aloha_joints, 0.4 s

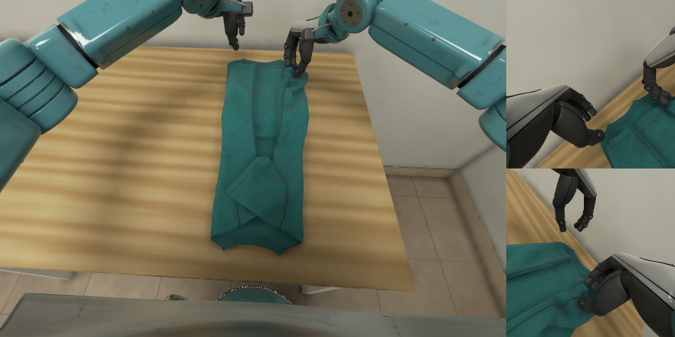R joints 88 23 -75 70 64 -56 30, 681 -72 900, 0 15 -99, 93 36 5, 27, tips 15 26 124, 21 67 125, 4 68 125. L joints 88 17 -69 68 43 -59 48, 726 68 944, 19 -14 -97, -97 11 -20, 30, tips 15 -24 125, 21 -69 125, 4 -69 125. Torso joints 230. Base. Camera 168 3 1267, 51 2 -86, 5 -100 0
[1.536, 0.298, -1.206, 1.182, 0.749, -1.038, 0.830, 0.31, 0.015, -0.024, 0.125, 0.021, -0.069, 0.125, 0.004, -0.069, 0.125, 1.534, 0.393, -1.302, 1.222, 1.113, -0.971, 0.520, 0.28, 0.015, 0.026, 0.124, 0.021, 0.067, 0.125, 0.004, 0.068, 0.125, 0.230, 0.000, 0.000, 0.000]

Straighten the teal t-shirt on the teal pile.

[1.536, 0.299, -1.206, 1.182, 0.749, -1.038, 0.829, 0.31, 0.015, -0.024, 0.125, 0.021, -0.070, 0.126, 0.004, -0.069, 0.125, 1.522, 0.379, -1.303, 1.190, 1.136, -0.968, 0.471, 0.28, 0.015, 0.026, 0.124, 0.021, 0.067, 0.125, 0.005, 0.067, 0.125, 0.230, 0.000, 0.000, 0.000]
